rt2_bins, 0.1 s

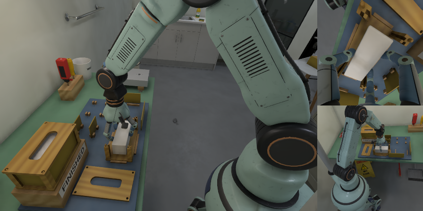R 445 113 80, -1 -1 -100, 80 61 -1, 61, tips 0 -46 147, 29 18 146, -30 18 146. Base. Camera 63 403 572, 46 -66 -59, -78 -61 8

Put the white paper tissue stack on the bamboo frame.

0 129 127 127 128 128 128 172 128 128 128 128 128 128 128 128 128 128 128 128
